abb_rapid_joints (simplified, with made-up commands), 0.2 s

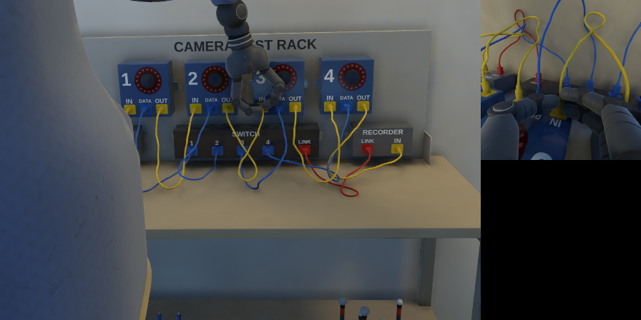R joints 106 32 -127 74 -72 4 46, 947 -426 972, 10 -28 -95, 10 96 -27, 2, tips 0 -14 159, 15 8 161, -15 13 162. Torso joints 750. Camera -500 -284 1294, 95 -5 -30, -6 -100 -3
MoveAbsJ [105.6,32.1,-126.8,74.1,-72.4,3.8,45.7], v10, fine, tool0;
g_MoveTo 2.1;
Set_thumb [0.0,-14.0,159.5];
Set_index [15.2,8.1,161.0];
Set_middle [-15.2,12.9,161.6];
Set_torso [749.7];

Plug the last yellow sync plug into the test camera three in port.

MoveAbsJ [105.2,31.4,-126.8,72.4,-72.2,4.3,44.8], v40, fine, tool0;
g_MoveTo 0.0;
Set_thumb [0.0,6.0,146.2];
Set_index [15.2,-7.5,150.7];
Set_middle [-15.2,-5.8,151.3];
